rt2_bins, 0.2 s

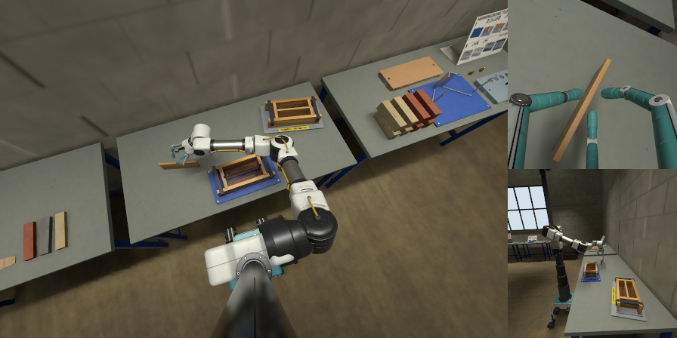R 589 258 123, 10 64 -76, 99 -15 0, 30, tips 0 -21 200, 19 11 200, -18 10 200. Base. Camera 31 -20 1155, 34 -10 -93, -28 -96 0

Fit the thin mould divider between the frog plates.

0 129 129 128 129 127 126 212 128 128 128 128 128 128 128 128 128 128 128 128
